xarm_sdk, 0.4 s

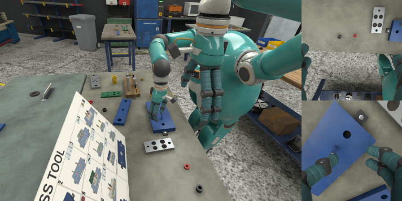R 394 189 80, -1 -1 -100, 71 70 -1, 43, tips 0 -29 144, 12 30 147, -12 30 147. L 377 443 346, 0 0 -100, 0 -100 0, 126, tips 0 75 145, 12 -74 147, -12 -74 147. Base. Camera 552 735 553, -17 -80 -57, -98 19 3
right.set_servo_cartesian([394.1, 189.3, 80.0, -179.4, -0.1, 134.6])
right.set_gripper_position(287)
right.move_thumb(0.0, -29.4, 144.3)
right.move_index(11.5, 30.4, 146.6)
right.move_middle(-11.5, 30.2, 146.7)
left.set_servo_cartesian([377.5, 443.3, 346.4, -179.7, 0.1, 0.0])
left.set_gripper_position(850)
left.move_thumb(0.0, 75.1, 145.4)
left.move_index(11.5, -74.1, 146.5)
left.move_middle(-11.5, -74.1, 146.5)
base.move(0.0, 0.0, 0.0)

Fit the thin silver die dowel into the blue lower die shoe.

right.set_servo_cartesian([394.4, 188.6, 63.0, -179.9, 0.0, 134.6])
right.set_gripper_position(316)
right.move_thumb(0.0, -33.1, 146.0)
right.move_index(11.5, 30.9, 146.7)
right.move_middle(-11.5, 30.3, 146.6)
left.set_servo_cartesian([377.8, 443.4, 346.9, -179.7, 0.0, 0.0])
base.move(-0.2, -0.1, 0.0)
